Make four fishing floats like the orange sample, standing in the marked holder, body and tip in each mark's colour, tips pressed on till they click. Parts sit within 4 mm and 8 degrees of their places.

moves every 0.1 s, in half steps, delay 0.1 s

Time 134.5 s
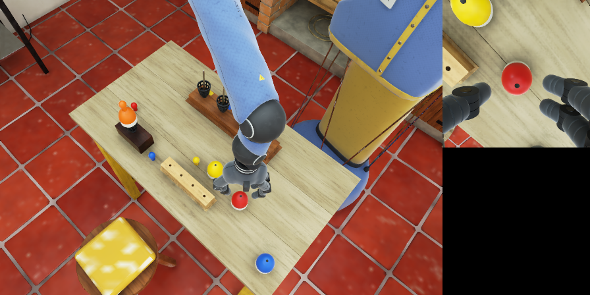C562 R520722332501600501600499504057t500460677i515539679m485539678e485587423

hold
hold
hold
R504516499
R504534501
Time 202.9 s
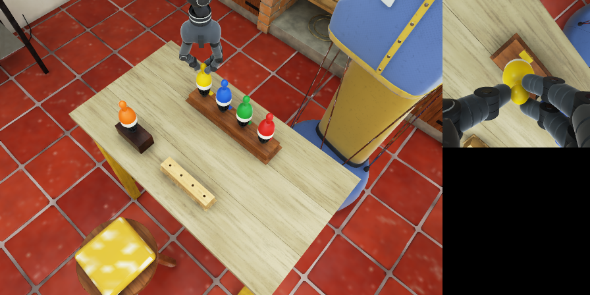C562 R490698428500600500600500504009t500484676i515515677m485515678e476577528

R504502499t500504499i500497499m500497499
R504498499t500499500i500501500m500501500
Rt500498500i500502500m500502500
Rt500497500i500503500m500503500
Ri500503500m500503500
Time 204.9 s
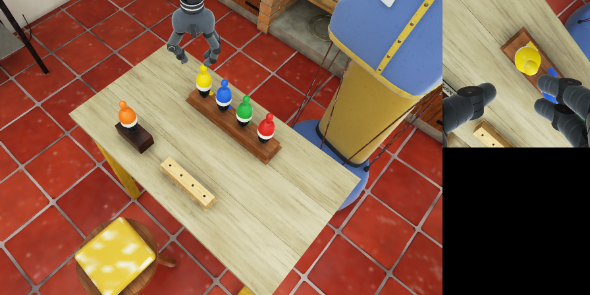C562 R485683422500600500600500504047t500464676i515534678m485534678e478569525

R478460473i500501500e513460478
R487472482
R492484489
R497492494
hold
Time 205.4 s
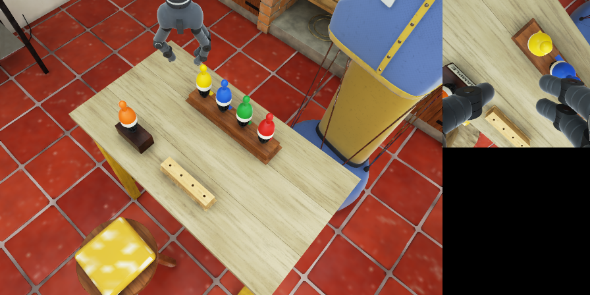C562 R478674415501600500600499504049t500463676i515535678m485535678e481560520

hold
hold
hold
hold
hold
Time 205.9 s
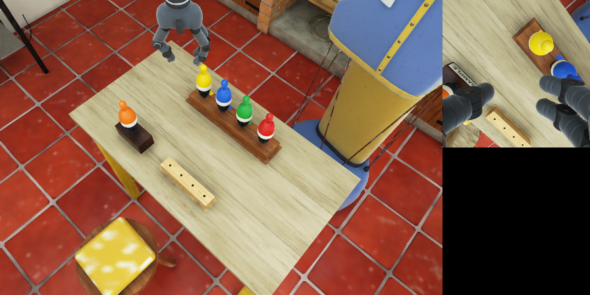C562 R478674415500600500600500504049t500463676i515535678m485535678e481560519

hold
hold
hold
hold
hold
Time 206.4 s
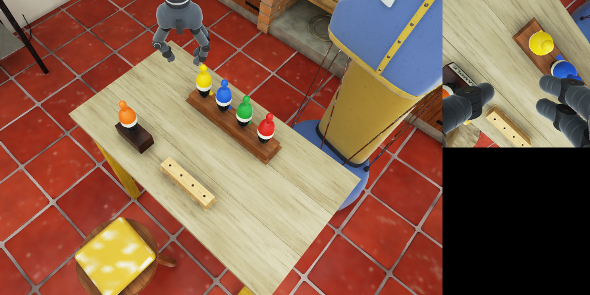C562 R478674415500600500600500504049t500463676i515535678m485535678e481560519

done
